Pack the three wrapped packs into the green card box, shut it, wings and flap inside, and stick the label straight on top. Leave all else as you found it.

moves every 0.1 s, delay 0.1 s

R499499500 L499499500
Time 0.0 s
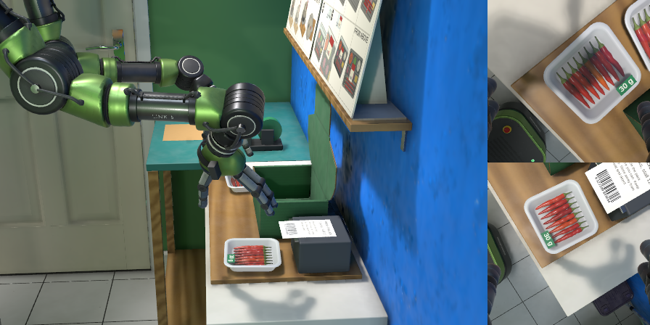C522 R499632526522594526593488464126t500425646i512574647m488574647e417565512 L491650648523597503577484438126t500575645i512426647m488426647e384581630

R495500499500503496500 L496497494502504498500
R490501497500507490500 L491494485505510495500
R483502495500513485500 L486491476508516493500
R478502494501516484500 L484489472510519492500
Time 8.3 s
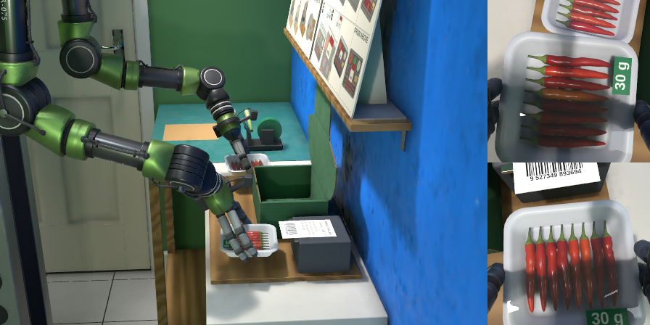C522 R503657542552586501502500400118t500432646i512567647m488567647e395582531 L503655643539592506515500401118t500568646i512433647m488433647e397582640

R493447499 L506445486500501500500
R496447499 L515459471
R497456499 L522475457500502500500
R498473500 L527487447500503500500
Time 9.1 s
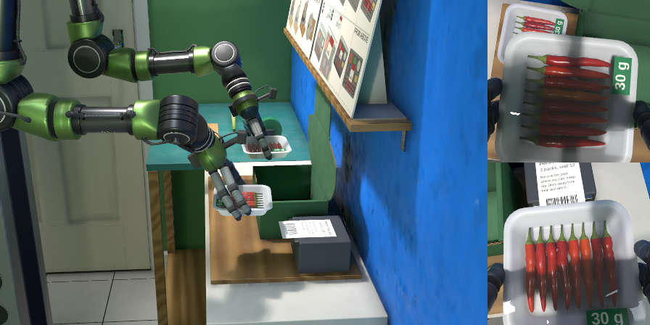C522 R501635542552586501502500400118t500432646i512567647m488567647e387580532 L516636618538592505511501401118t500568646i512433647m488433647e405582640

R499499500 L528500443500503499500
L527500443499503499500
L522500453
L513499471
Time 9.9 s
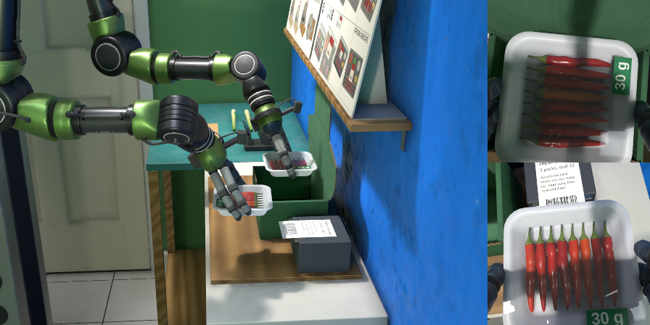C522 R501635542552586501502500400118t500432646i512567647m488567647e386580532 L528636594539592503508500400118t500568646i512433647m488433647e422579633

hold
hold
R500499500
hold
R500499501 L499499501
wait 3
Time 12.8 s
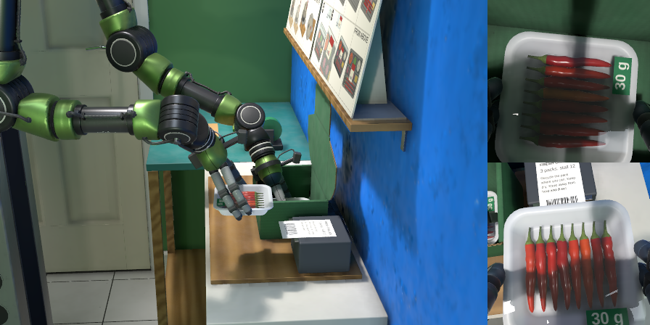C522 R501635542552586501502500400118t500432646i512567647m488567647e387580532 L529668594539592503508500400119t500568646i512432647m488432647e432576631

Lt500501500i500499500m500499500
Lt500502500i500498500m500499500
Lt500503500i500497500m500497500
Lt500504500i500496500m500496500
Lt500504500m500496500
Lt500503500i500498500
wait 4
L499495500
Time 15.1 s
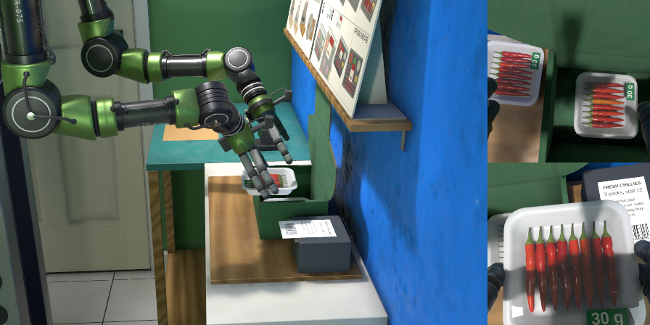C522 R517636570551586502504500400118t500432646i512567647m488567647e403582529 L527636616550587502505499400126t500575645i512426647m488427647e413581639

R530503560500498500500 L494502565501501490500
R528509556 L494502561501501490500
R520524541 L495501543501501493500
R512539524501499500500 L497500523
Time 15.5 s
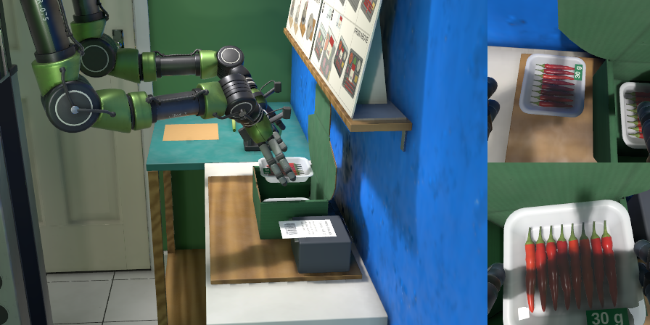C522 R527638590551586502506499400118t500432646i512567647m488567647e419582535 L526636638560580502504499400126t500575645i512426647m488427647e407582641

R504551509
R500554502
R499547499
R498537498
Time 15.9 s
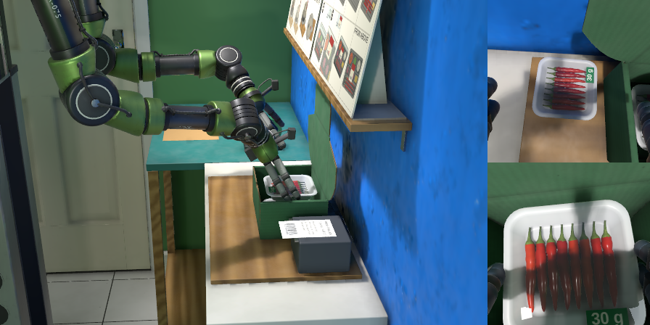C522 R529654595551586503506500400118t500432646i512567647m488567647e427580539 L526636642561579502503500400126t500575645i512426647m488427647e406582641

R499522499
hold
hold
hold
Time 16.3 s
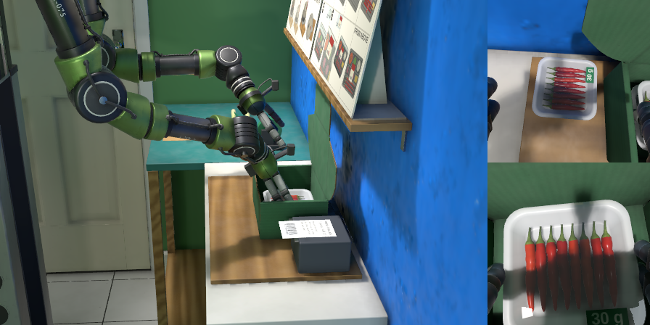C522 R529662594551586503506500400118t500432646i512567647m488567647e430579541 L526636642561579502503500400126t500575645i512426647m488427647e406582641

hold
hold
Rt500508502i500492502m500494502 L502519509500500501500
Rt500503501i500497501m500498501 L505538518500500503500
Rt500499500i500501500m500501500 L511551523500500504500
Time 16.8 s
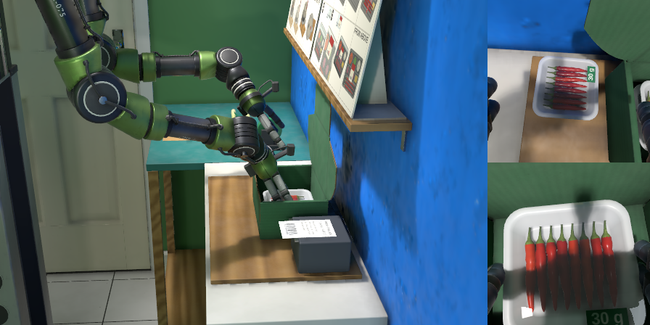C522 R529662594551586504507500400118t500432646i512568647m488567647e430579541 L526639643561580502503500400126t500575645i512426647m488427647e407582641

R499496500t500498500i500502500m500502500 L517552520500500504500
R499478500t500497500i500503500m500503500 L523549513
R499457499t500496500i500504500m500504500 L525544507
R499441498500500499500t500496500i500504500m500504500 L518535503
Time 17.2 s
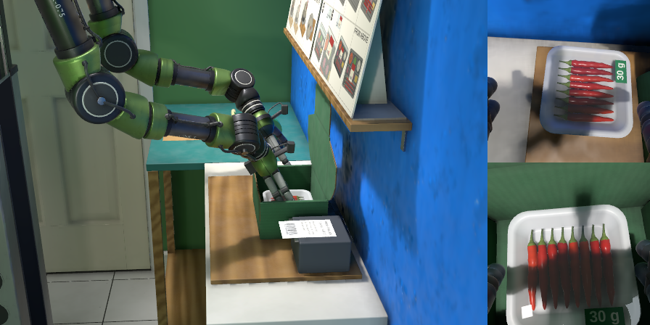C522 R529659595551586504507500400124t500429646i512571647m488571647e429579540 L532657649557582502503500400126t500575645i512426647m488427647e419580645

R498437494t500497500 L508526501
R499444481500499497500 L498516503
R500455465501498495500 L492507507
R500471449501496493500 L489501510
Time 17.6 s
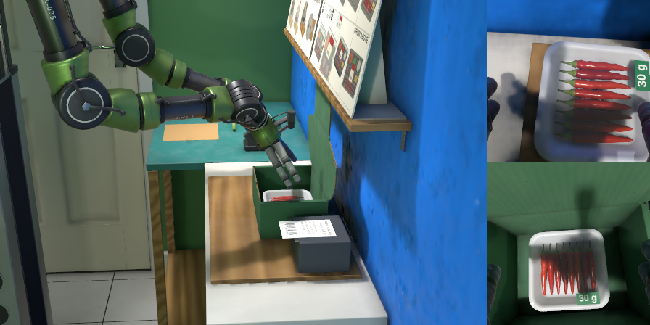C522 R529639591553585504507500400126t500425645i512574647m488574647e423581537 L536666650557582502503500400126t500576645i512426647m488427647e430577648

R500483440501495492500 L487500510
R501491435501495491500 L491493504
R501494434501495491500 L496487496t500498501
R501495434501495490500 L503485484
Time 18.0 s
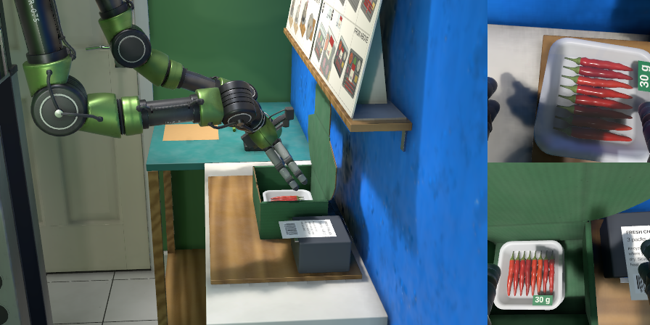C522 R530633572560580509513501401126t500425646i512574647m488574647e415582532 L532665653557582502503500400126t500576645i512426647m488427647e427578648

R500494434501495490500 L506488477
R500494434501495490500 L505493480
R500494438501496491500
R500496456 L500498496
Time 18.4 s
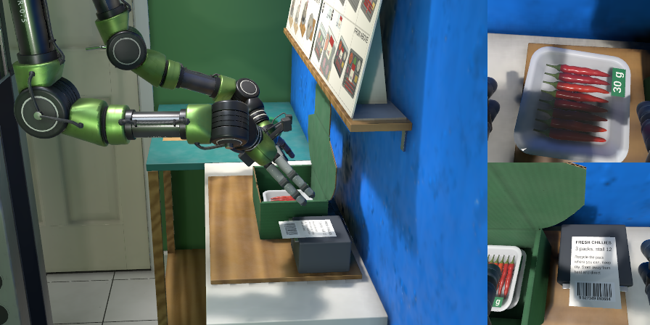C522 R530631549568572514520501402126t500425646i512574647m488574647e410582530 L534662647557582502503500400126t500575646i512426647m488427647e425579646

R500498477500499497500
hold
hold
hold
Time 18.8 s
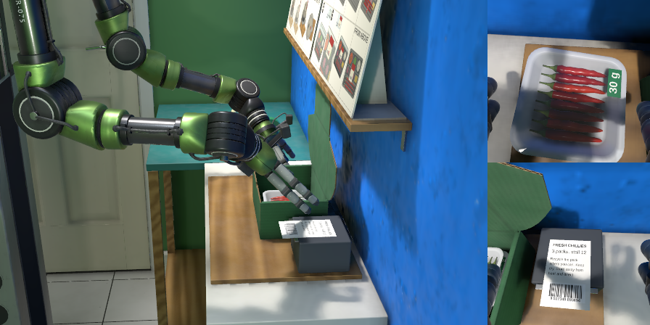C522 R531630541570569516521501402126t500425646i512574647m488574647e410582529 L534662646557582502503500400126t500575646i512426647m488427647e425579646

L502505498500504500500
L505511495500507500500
L505517496
L503519497
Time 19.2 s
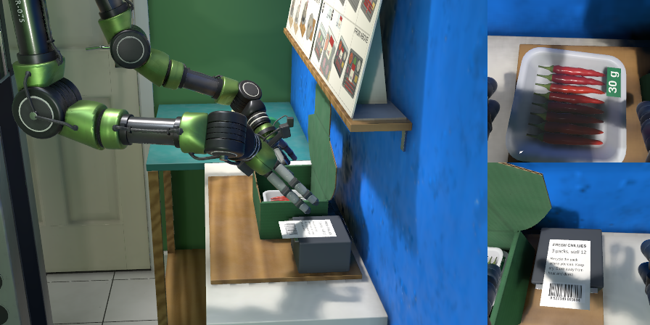C522 R530630541571569516521500402126t500425646i512574647m488574647e410582529 L535664645557582499498500400126t500575646i512426647m488427647e428578646

L500514499
Lt500501500
L498501500
hold
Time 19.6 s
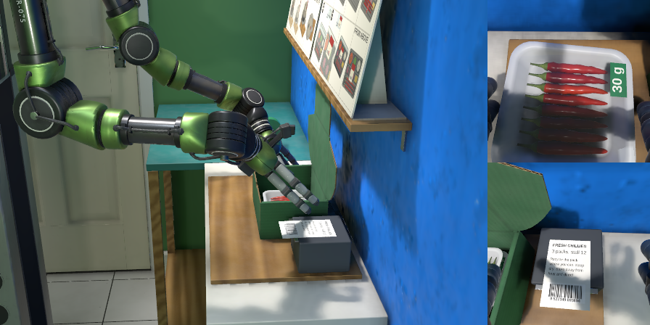C522 R531630541570569516521500402126t500425646i512574647m488574647e410582529 L536668645557582498497500400126t500575646i512426647m488427647e433576648

hold
hold
Lt500494500i500505500m500505500
hold
Li500505500m500504500
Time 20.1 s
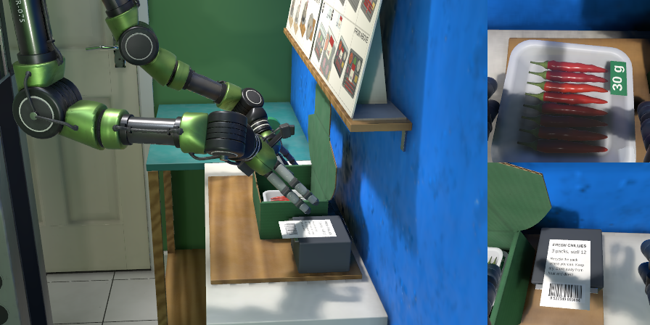C522 R531630541570569516521500402126t500425646i512574647m488574647e410582529 L535669645557582498497500400126t500574646i512428647m488428647e433576648

Lt500496500i500504500m500504500
Lt500499500i500501500m500501500
Lt500494502i500504501m500504501
Lt500490503i500508502m500507502
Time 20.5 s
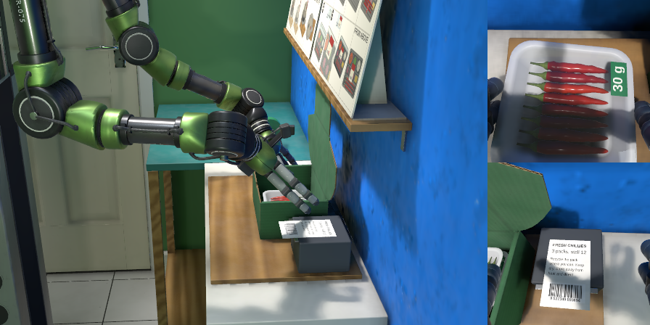C522 R531630541570569516521500402126t500425646i512574647m488574647e410582529 L535669645557582498497500400121t500570645i512432647m488432647e433576648

Lt500488504i500509503m500508503
Lt500488502i500510502m500510502
Lt500489502
L496491500i500510502
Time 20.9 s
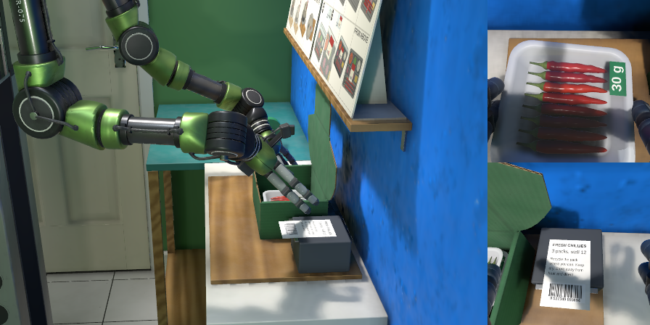C522 R531630541570569516521500402126t500425646i512574647m488574647e410582529 L535669645557582498497500400118t500568646i512433647m488433647e433576648

L490477499
L481463499
L472453498
L471447497
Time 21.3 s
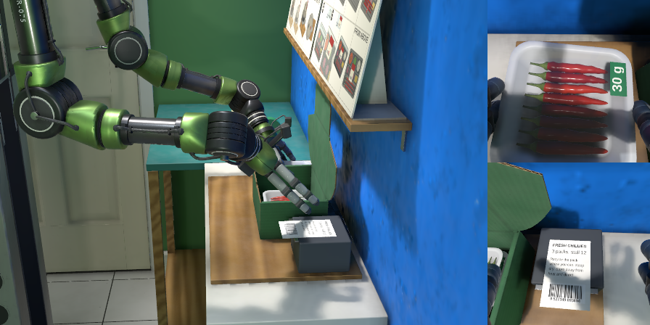C522 R531630541570569516521500402126t500425646i512574647m488574647e410582529 L532661645557582498497500400117t500568646i512433647m488434647e426578646

L478442497
L488443490
L496450477500499500500
L500464461500498500500
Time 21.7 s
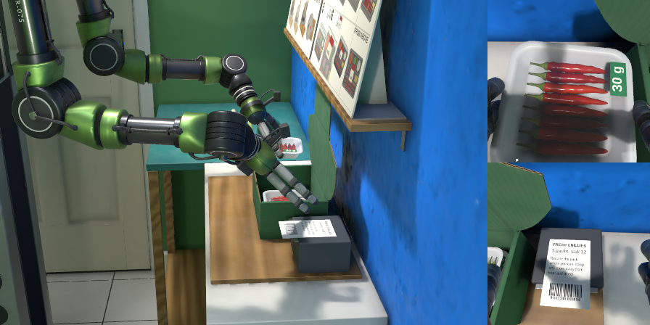C522 R530630541571569516521500402126t500425646i512574647m488574647e410582529 L525642643557582499497500400117t500568646i512433647m488434647e411582643

L502479448500497500500
L503492441500497500500
L503498437499497499500
L503500437499496499500
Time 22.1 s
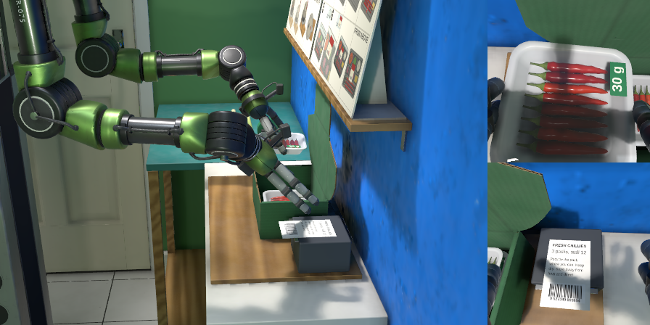C522 R531630541570569515521500402126t500425646i512574647m488574647e410582529 L526636626557582501501501400117t500568646i512433647m488434647e408582641

L503501437499496499500
L503501437500496500500
L503501437500497500500
L503500447
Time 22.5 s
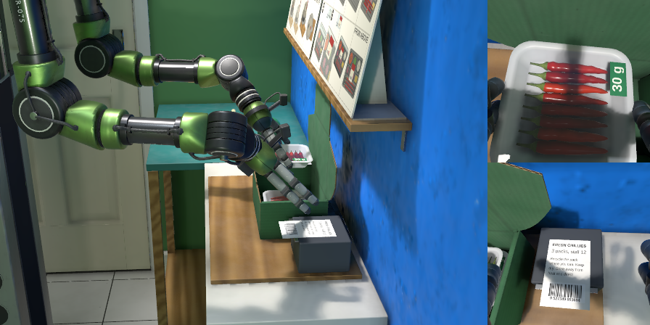C522 R531630541570569515521500402126t500425646i512574647m488574647e410582529 L528636605557582504506501400117t500568646i512433647m488434647e410582638

L501500467499499499500
hold
hold
hold
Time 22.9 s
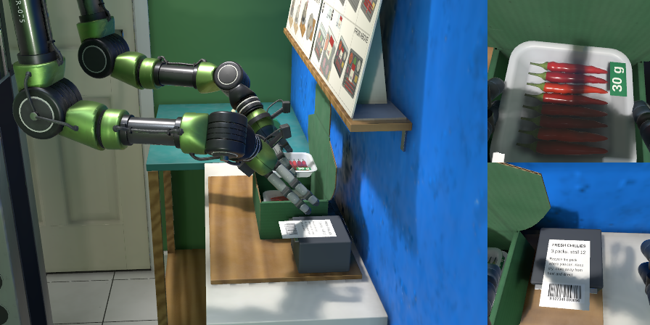C522 R531630541570569516521500402126t500425646i512574647m488574647e410582529 L529636593557582505507501400117t500568646i512433647m488434647e413581635

hold
hold
hold
L501515501
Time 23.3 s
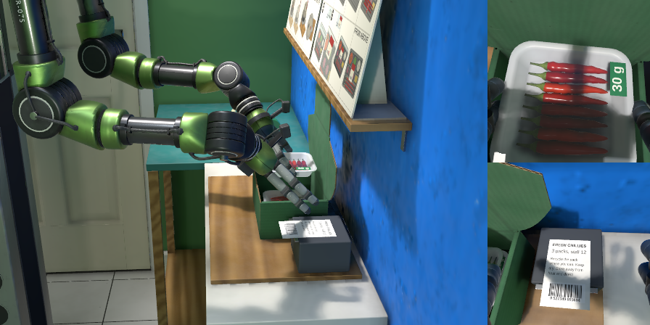C522 R531630541570569516521500402126t500425646i512574647m488574647e410582529 L528636594557582504507500400117t500568646i512433647m488434647e413581635

L502531502
L501544502
L500545501
L499539501
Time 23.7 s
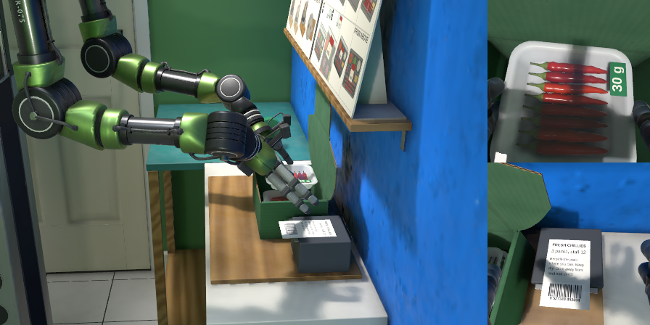C522 R531630541570569516521500402126t500425646i512574647m488574647e410582529 L529647594557582504507500400117t500568646i512433647m488434647e415581635

L499530500
L498518501
hold
hold
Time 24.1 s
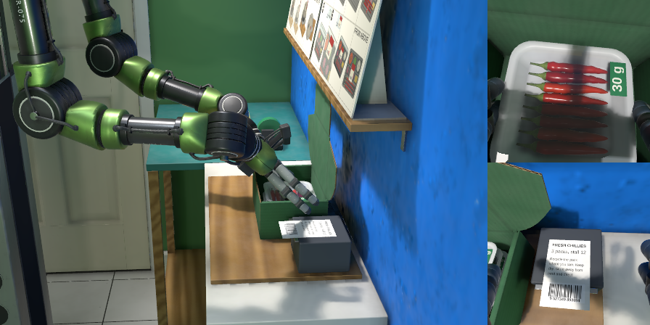C522 R531630541570569516521500402126t500425646i512574647m488574647e410582529 L529657594557582504507500400117t500568646i512433647m488434647e419580634

L499500500
hold
hold
Lt500494501i500505501m500504501
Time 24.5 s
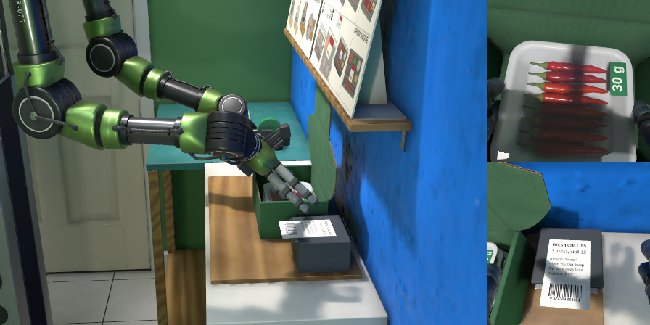C522 R531630541570569516521500402126t500425646i512574647m488574647e410582529 L529657594557582504507500400118t500568646i512433647m488434647e419580634

Lt500501500i500501500m500500501
Lt500501500i500498500m500499500
Lt500503500i500497500m500498500
Lt500503500i500496500m500497500
Lt500504500i500496500m500494500
Lt500503500i500497500
Lm500498500
Lt500501500i500499500
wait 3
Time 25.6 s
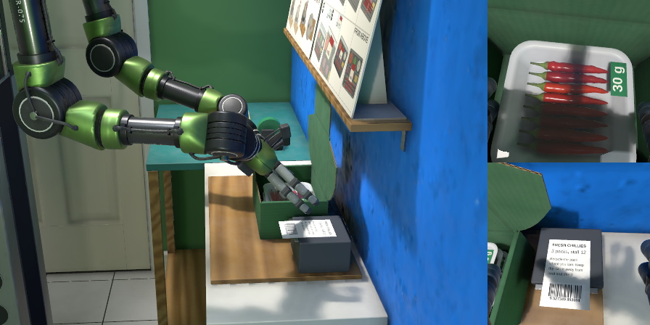C522 R531630541570569516521500402126t500425646i512574647m488574647e410582529 L529657594557582504507500400126t500575645i512426646m488426647e419580634

L499490501
L499475500
L499460500
L499452500
L499459501
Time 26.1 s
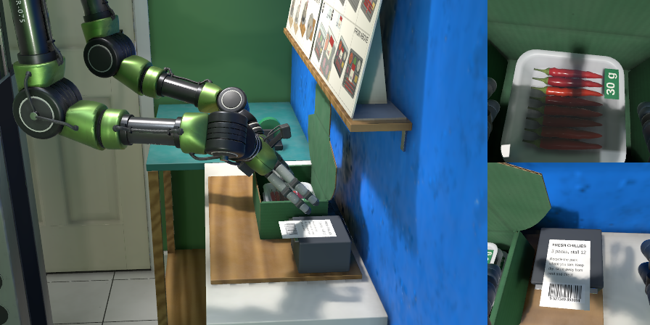C522 R531630541570569516521500402126t500425646i512574647m488574647e410582529 L529650594557582504507500400126t500575645i512426646m488426647e417581634

L500474501
hold
hold
L499499500
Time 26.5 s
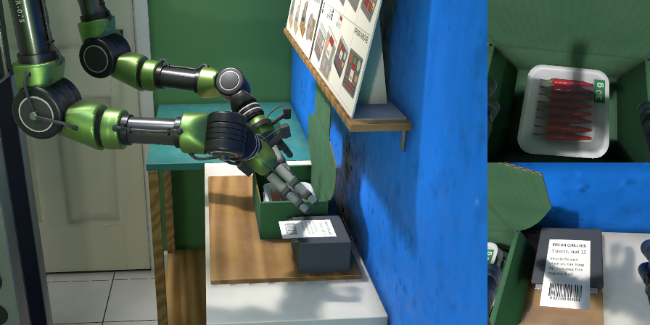C522 R531630541570569516521500402126t500425646i512574647m488574647e410582529 L529640594557582504507500400126t500575645i512426646m488426647e414581635

hold
Rt500504500i500496500m500496500 L498499502500501500500t500495500i500505500m500504500
R501499503500496498500t500512500i500488500m500488500 L499496514500505497500t500487500i500513500m500512500
R504499505501492497500i500488500 L500493527499509494500i500512500
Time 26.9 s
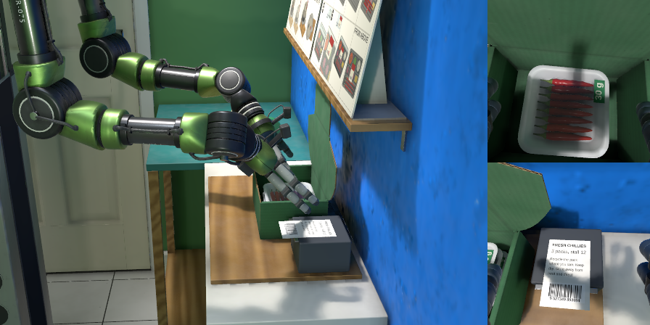C522 R531630541570569516521500402126t500428646i512571647m488571647e410582529 L529640594557582504506500400126t500572646i512429647m488429647e414581635

R506498507501489496500t500511499i500489499m500490499 L500491538498512492500t500488500i500512500m500511500
R507498508502488496500t500511500i500489500m500490500 L501490541498514491500t500488500i500512500m500511500
R507498509502488496500t500511500i500489500m500489500 L501490542498514491500t500488500i500512500m500511500
R507499509502488496500t500512500i500488500m500488500 L501490542498514491500t500488500i500512500m500511500
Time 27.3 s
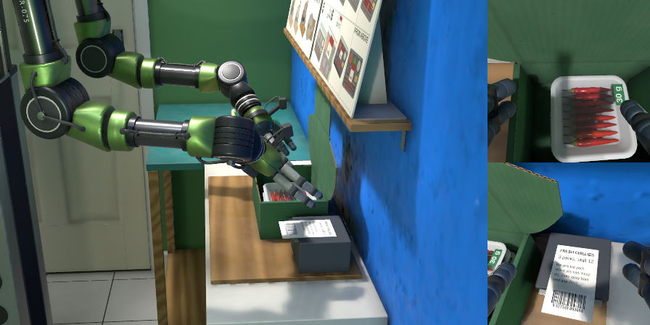C522 R533630543571566525533501406097t500443646i512556647m488557647e414582529 L530637606564577494492498400094t500556646i512445647m488444647e411582638

R509498509502488495500t500511500i500488500m500489500 L501490542498514491500t500488500i500512500m500511500
R510499508502488495500t500511500i500488500m500489500 L501490542498514491500t500488500i500512500m500511500
R513498509502488496500t500512500i500488500m500488500 L501490542498514491500t500489500i500511500m500511500
R516499509501489496500t500502500i500499500m500499500 L502490541499513491500t500495500i500505500m500505500
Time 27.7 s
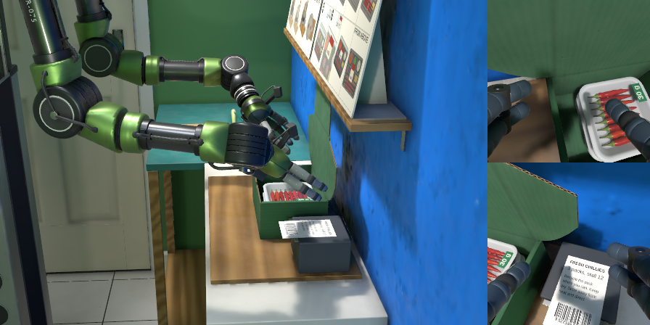C522 R536629547570561537546501411069t500456646i512542647m488544647e420581527 L530634620570569481475497403067t500542646i512459647m488457647e410582641

R519499509501491497500t500506499i500496499m500496499 L505491540499513491500t500496500i500504500m500505500
R520499508501492497500t500501500i500499500m500499500 L508491537499512492500i500501500m500501500
R521499506t500505500i500495500m500495500 L513492533499511493500t500494499i500504499m500504499
R521499505501497499500t500502500i500497500m500497500 L518493528499509494500t500498500i500502500m500502500
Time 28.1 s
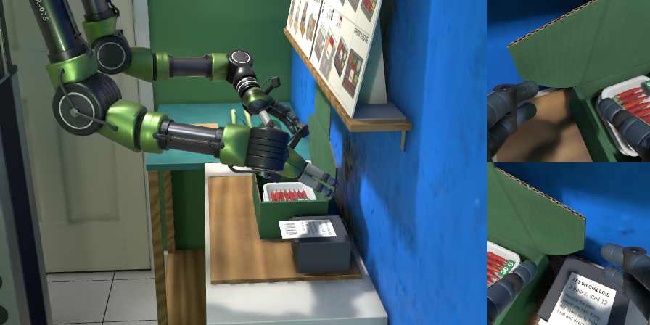C522 R543629550568558545555500417060t500462645i512538646m488539646e430580525 L532631633573561468461499408057t500537646i512464647m488462647e416581644

R519499507t500503500 L523495519499506496500t500501500i500501500m500502500
R516499509500499500500t500508499i500495500m500495500 L526497509m500501500
R513499512t500500501i500499500m500498500 L524498499
R510499513t500498500m500499500 L521499491
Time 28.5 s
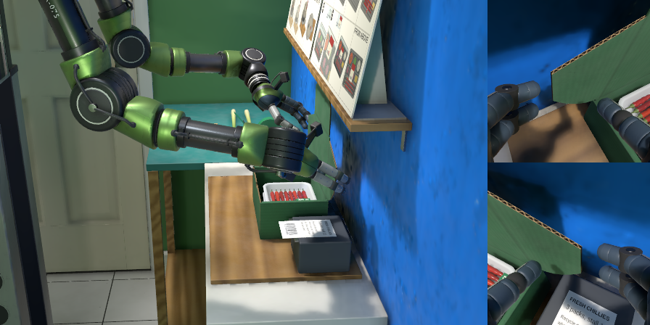C522 R549629552567558547557500418050t500467645i512534646m488535647e438577525 L541629639573557463455500411054t500536645i512465646m488464647e426578649

R506499515i500502500 L515499485
R503499516 L512499481
R501498518 L507499479500501500500
R499498518500501500500 L504499478500500500500
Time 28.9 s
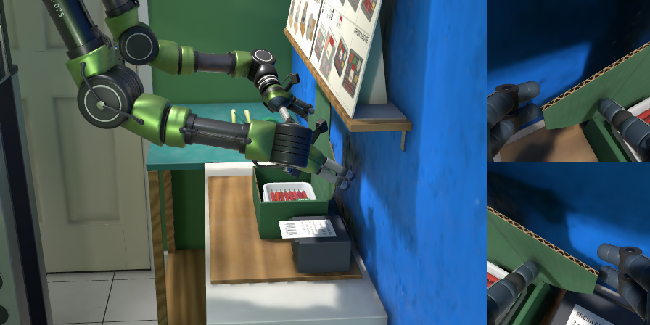C522 R552629557567558547557500418054t500464645i512535646m488535647e441576526 L546629634573558463455500411055t500536645i512465646m488464647e432576649

R496499513500507500500 L499499484500493500500
R493500507500514500500 L494499490500486500500
R491500503500519499500 L491499495500481500500
R490498501500521499500 L490498497500480499500
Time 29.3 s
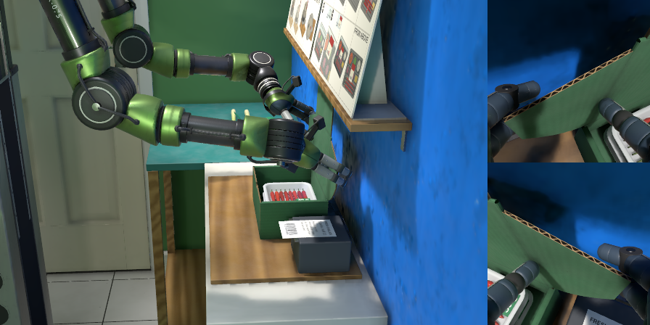C522 R551629561571558540549500413054t500463645i512535646m488535647e437578528 L547629629576558470463500407055t500537645i512465646m488464647e429577646

R490498501500521499500 L490498497500479499500
R490499502500521500500 L491499497500479499500m500501500
R491499502500521500500 L491499496500478499500
R491499503500521499500t500501500 L491499496500478500500t500499500
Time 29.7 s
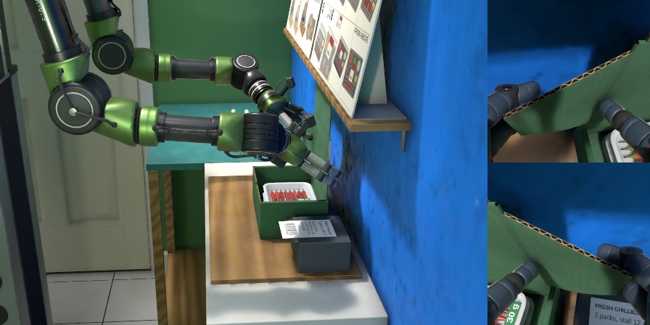C522 R548629562579558521527500404055t500463645i512535646m488536647e425581530 L544629628581558489486500401055t500537645i512465646m488464647e418581642

R491499503500522499500 L491499495500478500500m500502500
R491499504500522499500 L491499495500479499500
R491499504500522500500 L492500495500479499500
R491499505500522500500m500498500 L492500495500479499500
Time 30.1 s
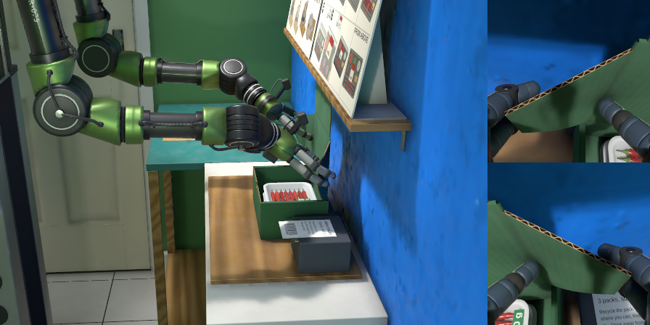C522 R546629562582558501502499400055t500464645i512535646m488536647e417582531 L541629628581558509511500401055t500536645i512465646m488464647e409582640

R492499505500522499500 L493499494500478500500m500502500
R493499505500520499500 L494499494500479500500m500502500
R495499504501514499500t500500501 L495498495500485499500
L497498497
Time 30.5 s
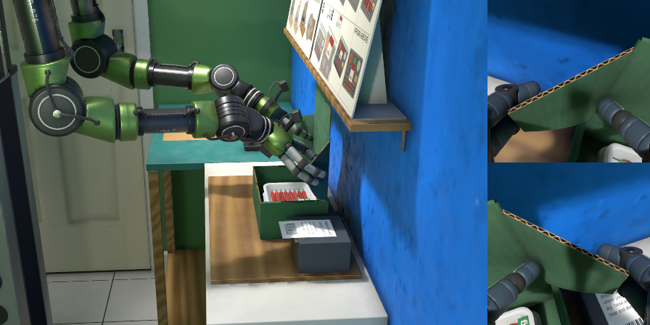C522 R544629563580558481478499403054t500464645i512535646m488535647e414582532 L539629626576558529535501406054t500536645i512465646m488465647e406582639

R498499501
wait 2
Rt500499500
hold
Rt500499499
R498499500
Rt500499499
Lt500501500m500501499
